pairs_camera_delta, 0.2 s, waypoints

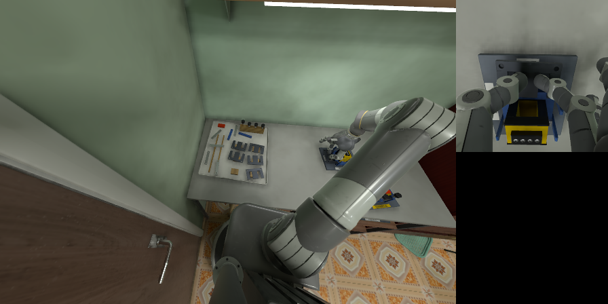R 620 9 914, 0 53 85, 6 -84 53, 8, tips 0 -18 177, 30 95 177, 0 13 179, -30 94 176. Base. Camera 835, 0 -53 -85

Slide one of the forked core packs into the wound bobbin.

position x=+4 y=+0 z=-1 rotation rx=+0.3 ry=-0.7 rz=-1.6 grip=-8 thumb thumb_x=+0 thumb_y=+12 thumb_z=-5 index index_x=+0 index_y=+0 index_z=+0 middle middle_x=+0 middle_y=-18 middle_z=-8 ring ring_x=+0 ring_y=+0 ring_z=+0 | base forward=+0 left=+0 turn_left=+0.0
